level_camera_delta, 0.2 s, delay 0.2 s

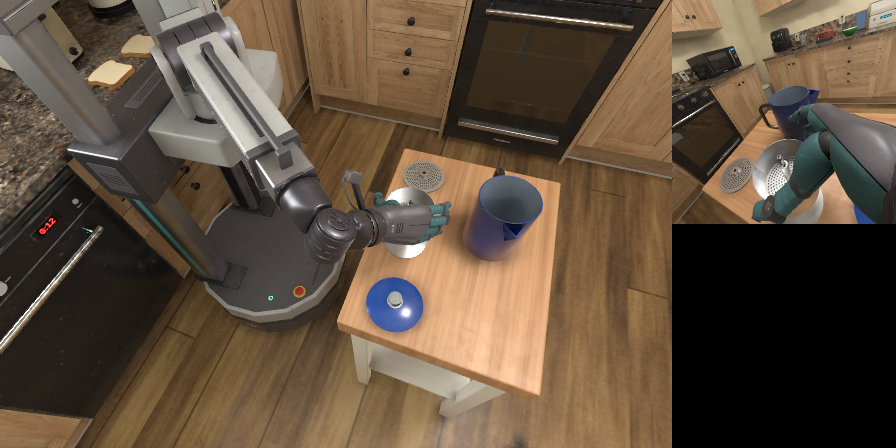R 106 591 421, 21 59 78, 96 0 -26, 93, tips 15 -20 116, 21 113 113, 4 114 118, -13 112 115, -28 107 94. Camera 1550, -6 84 54, 100 8 0

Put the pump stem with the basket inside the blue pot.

R500464500500500500500t500501500i500500500m500500500r500502499l499503498
